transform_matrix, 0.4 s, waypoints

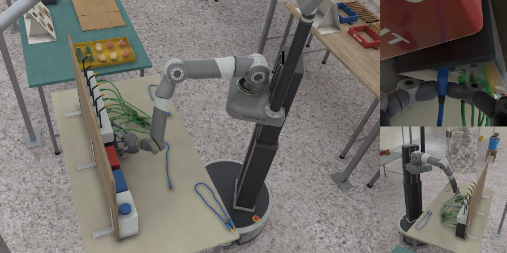R 719 233 858, 87 -22 -43, 29 -48 83, 8, tips 0 -19 156, 30 98 175, 0 12 159, -30 99 174. Base. Camera 230 1498 2454, 5 -68 -73, -98 -17 9
matrix: 0.390 0.291 0.874 0.719 0.850 -0.479 -0.220 0.233 0.355 0.828 -0.434 0.858; gripper: 0.008; thumb: 0.000 -0.019 0.156; index: 0.030 0.098 0.175; middle: 0.000 0.012 0.159; ring: -0.030 0.099 0.174
base: 0.000 0.000 0.000

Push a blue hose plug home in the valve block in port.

matrix: 0.387 0.290 0.875 0.724 0.851 -0.478 -0.218 0.237 0.355 0.829 -0.431 0.860; gripper: 0.000; thumb: 0.000 -0.002 0.147; index: 0.030 0.096 0.175; middle: 0.000 -0.017 0.139; ring: -0.030 0.095 0.177
